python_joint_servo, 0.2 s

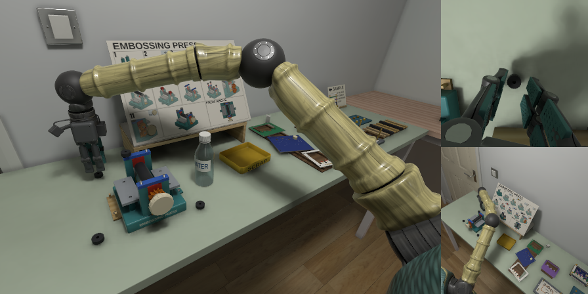R joints 127 21 37 65 -42 -77 -15, 929 -236 55, 0 1 -100, 60 -80 -1, 32. Torso joints 394. Base. Camera 395 201 458, 25 -83 -49, -95 -31 5
arm.servo_j([2.219, 0.372, 0.651, 1.143, -0.734, -1.346, -0.262])
arm.gripper.move(0.032)
torso.move(0.394)
base.move(0.000, 0.000, 0.000)

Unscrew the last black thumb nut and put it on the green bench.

arm.servo_j([2.272, 0.327, 0.580, 1.107, -0.647, -1.372, 0.167])
